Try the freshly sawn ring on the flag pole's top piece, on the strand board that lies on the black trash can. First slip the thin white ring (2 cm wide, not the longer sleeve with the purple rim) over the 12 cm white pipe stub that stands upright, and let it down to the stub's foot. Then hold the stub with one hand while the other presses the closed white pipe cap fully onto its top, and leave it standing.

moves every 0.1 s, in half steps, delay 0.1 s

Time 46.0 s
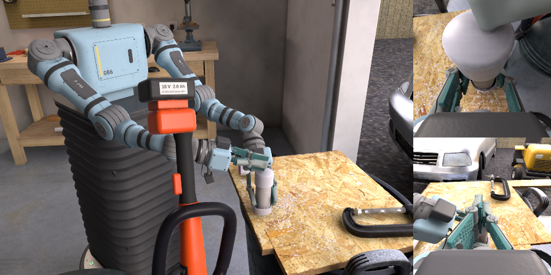C523 R534611449596529508508500400000e431590479 L537640450507565424400502493045e494593538

hold
R500530500
R499534501
R499536501
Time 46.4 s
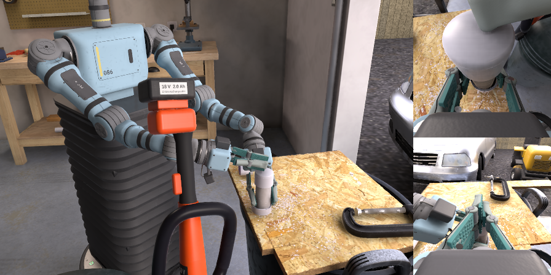C523 R534611449596528507507500400000e431591479 L537640450507565424400503493045e494593538

R499538501
hold
R503538500
hold
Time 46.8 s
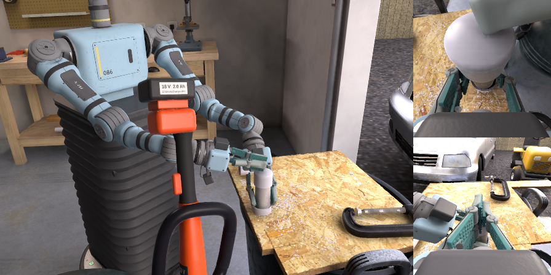C523 R534612449596527507507500400000e430591480 L537640450507565424400503493045e494593538

hold
R503510500
R500488500500500508540
R484474499500500506540
R462468499503502503540 L503498503
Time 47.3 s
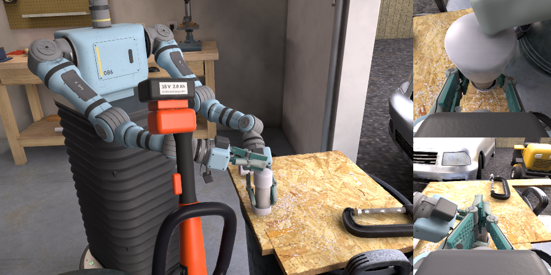C523 R534610449595530507507500400000e430593481 L537640450506565424400502493045e494593538

R453478499504504501540 L504490510500498500500
R472492500503502500540 L504490510
R492498500501500499528
R500500500
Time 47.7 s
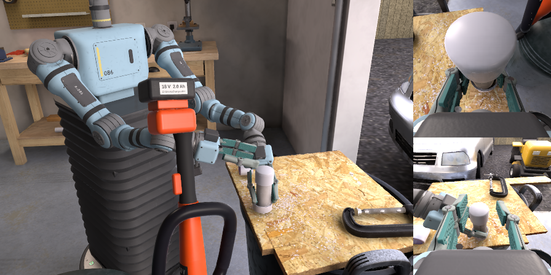C523 R526606449595531506505502400067e426598483 L537639452507565424400502493045e493594539

hold
hold
hold
hold
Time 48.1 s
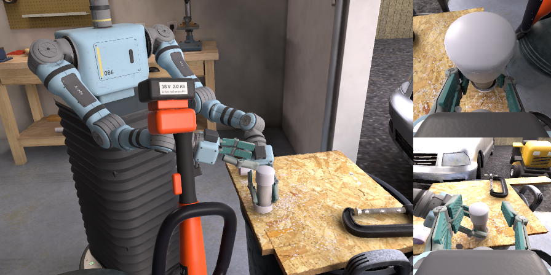C523 R527607449595531506506503400071e426598483 L538639451507565424400502493045e493594539

hold
R477496500503502500500 L509484520500494500500
R452492500504504501500 L519468541500488500500
R424488501507506501500 L526458565500482500500
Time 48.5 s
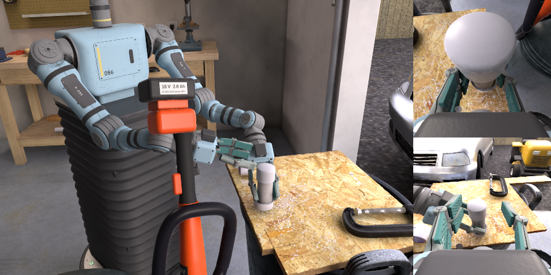C523 R522606449595531505504504400071e423601485 L540636455510565425401502488045e492598543

R405484499509506503500 L532452579499480499500
R397484497510506504500 L538454587500478497500
R395486492510508507500 L540460590501476499500
R398488487510508513500 L542470594500476500500
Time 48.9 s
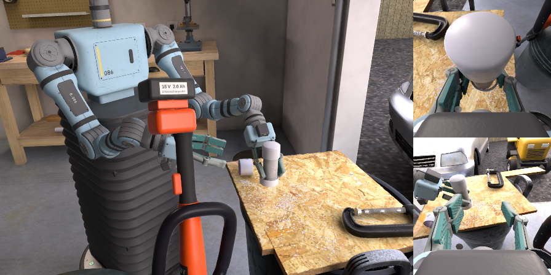C523 R501603448594534501498511401070e410610486 L547626473523565428404503472045e493605556

R407490484509506514500 L543482596500476500500
R428492485509506511500 L543498599501476499500
R449494489506504508500 L545512600501474499500
R476498496503502506500 L540526596501474499500
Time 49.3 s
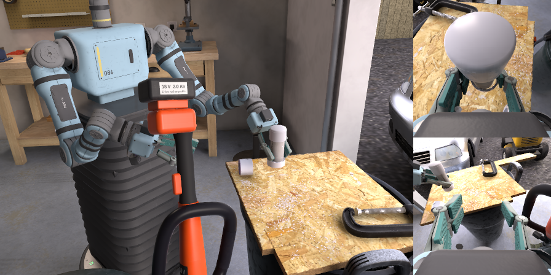C523 R484601444591542499492516402071e398612480 L557626496537565433411503454045e496608573

L542536594501474499500
L539544589500476497500
R500500500 L533546575501478499500
L517542545501484499500
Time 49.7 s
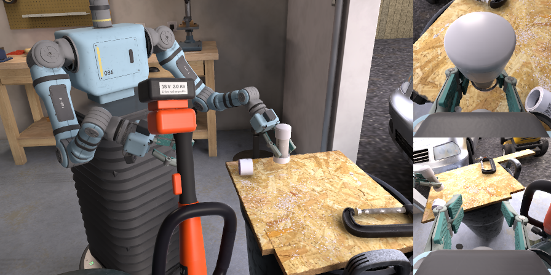C523 R484601445590543499491516402070e398612479 L563633511546564439419504442045e495609588

L506536517501490499500
L500526503
L499518501
L499510501
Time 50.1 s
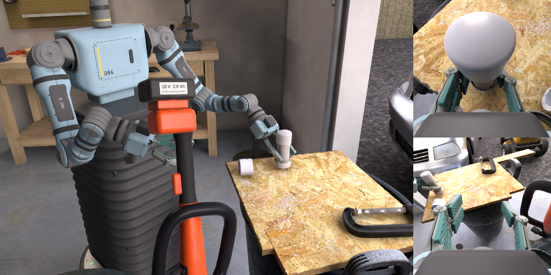C523 R484601444590543499491516402070e398612479 L564640513549564442421504438045e493610589

hold
hold
hold
L500500500500498500525
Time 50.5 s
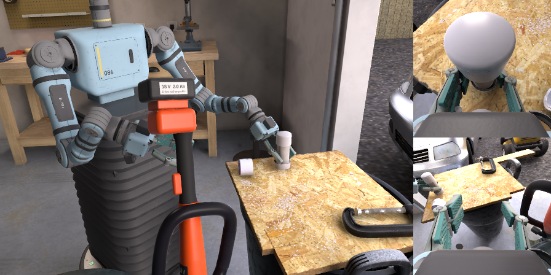C523 R484601444590543499491516402070e398612479 L564640513549564442422504438045e493610589

hold
L500500500500500500500
hold
L499498501
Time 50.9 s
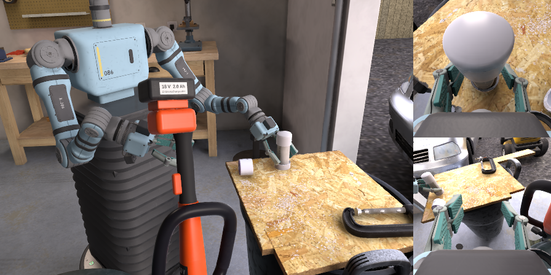C523 R484601444590543499491516402070e398612479 L564640513550564442422504438070e493610589

L490492513
L480486526
L475478534
L472472537501500501500
